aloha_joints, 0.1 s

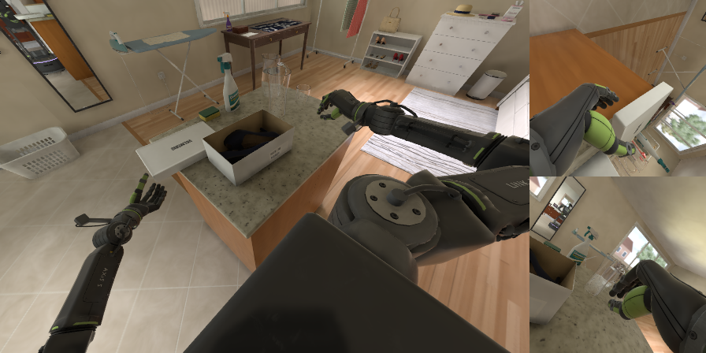R joints 88 130 -100 113 9 -1 76, 323 -627 188, 62 -21 -75, 72 -21 66, 6, tips 15 34 125, 21 52 126, 4 57 126, -12 58 122, -27 59 110. L joints 40 9 -49 63 -120 20 -43, 652 -63 20, 55 -79 26, -36 5 93, 84, tips 15 2 124, 21 -96 126, 4 -96 125, -12 -97 122, -28 -97 106. Torso joints 461. Camera 74 -59 531, 44 -47 -77, -73 -68 0
[0.701, 0.156, -0.850, 1.101, -2.102, 0.354, -0.753, 0.87, 0.015, 0.002, 0.124, 0.021, -0.096, 0.126, 0.004, -0.096, 0.125, -0.012, -0.097, 0.122, -0.028, -0.097, 0.106, 1.532, 2.266, -1.751, 1.971, 0.159, -0.010, 1.330, 0.06, 0.015, 0.034, 0.125, 0.021, 0.052, 0.126, 0.004, 0.057, 0.126, -0.012, 0.058, 0.122, -0.027, 0.059, 0.110, 0.461]

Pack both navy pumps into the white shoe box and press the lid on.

[0.701, 0.157, -0.850, 1.101, -2.101, 0.354, -0.754, 0.87, 0.015, 0.003, 0.125, 0.021, -0.096, 0.126, 0.004, -0.096, 0.125, -0.012, -0.097, 0.122, -0.028, -0.098, 0.106, 1.533, 2.266, -1.751, 1.971, 0.160, -0.011, 1.330, 0.00, 0.015, 0.040, 0.125, 0.021, 0.051, 0.126, 0.004, 0.051, 0.126, -0.012, 0.052, 0.122, -0.027, 0.053, 0.110, 0.461]
